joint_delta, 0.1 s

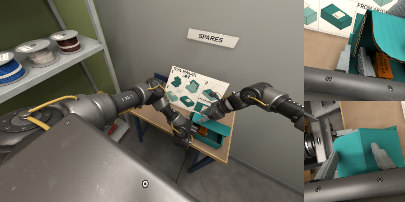R joints 83 13 -103 68 -54 25 -118, 571 -24 200, -18 50 -85, 98 2 -20, 68. L joints 68 0 -125 88 -38 -87 -17, 569 23 120, 92 1 -39, 1 -100 0, 17. Torso joints 930. Base. Camera 116 40 771, 54 34 -77, 53 -85 0

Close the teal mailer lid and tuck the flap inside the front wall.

R500500500500500499500499 L469529556559474434470500 B500500500
